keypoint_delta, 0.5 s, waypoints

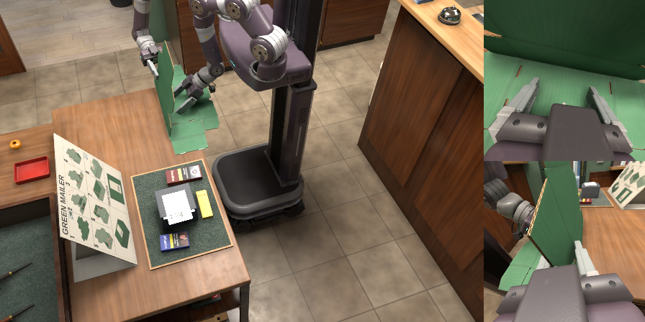R -325 1180 1411, 47 28 -84, -86 -10 -51, 41. L -264 1248 1313, -73 64 -24, -30 0 95, 94. Base. Camera 1270, 0 78 63, 100 0 0

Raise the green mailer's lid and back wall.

R509502501489521503502507504 L502507501497496496497493496 B500500500
